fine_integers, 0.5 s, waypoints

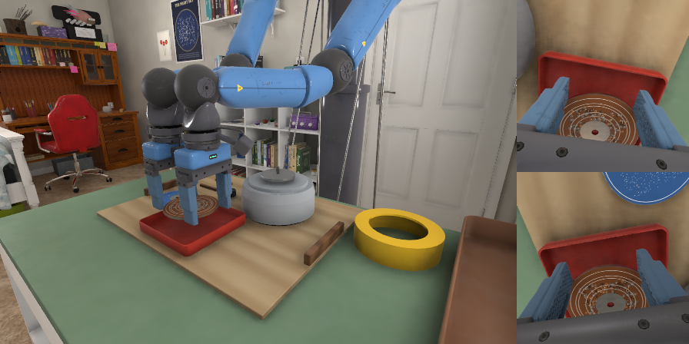R 611 -35 67, 0 -1 -100, -100 -4 0, 74. L 607 71 68, 0 0 -100, 100 4 0, 75. Base. Camera 905 463 295, -71 -63 -31, -65 76 -2
61098,-3456,6740,22573,-21769,88,7446,60698,7131,6751,-21714,-22629,-26,7481,0,0,0

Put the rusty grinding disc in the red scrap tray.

61049,-3229,5864,22664,-21779,-7,7365,60746,6861,5911,-21755,-22693,70,7382,7,-8,0
